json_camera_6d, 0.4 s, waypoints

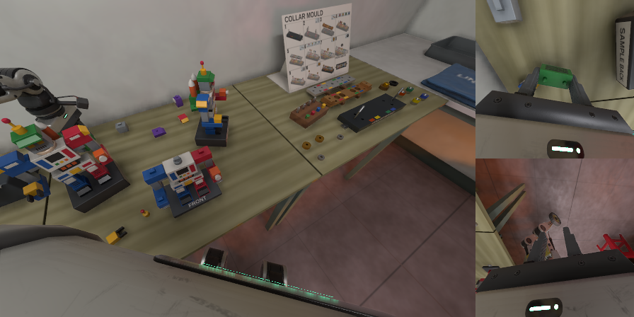R 529 67 292, -14 70 70, 73 56 -40, 33. L -522 -57 555, 0 59 81, 12 80 -59, 55. Base. Head 12 54. Camera 457, 0 -59 -81
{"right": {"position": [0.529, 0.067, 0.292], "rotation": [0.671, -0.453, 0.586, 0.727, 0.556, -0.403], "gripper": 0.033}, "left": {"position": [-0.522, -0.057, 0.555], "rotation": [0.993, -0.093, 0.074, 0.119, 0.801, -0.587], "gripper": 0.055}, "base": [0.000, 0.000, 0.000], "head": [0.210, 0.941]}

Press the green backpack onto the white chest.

{"right": {"position": [0.529, 0.067, 0.292], "rotation": [0.671, -0.457, 0.583, 0.727, 0.558, -0.400], "gripper": 0.033}, "left": {"position": [-0.508, -0.062, 0.549], "rotation": [0.794, -0.489, 0.361, 0.608, 0.644, -0.465], "gripper": 0.045}, "base": [0.000, 0.000, 0.000], "head": [0.209, 0.941]}
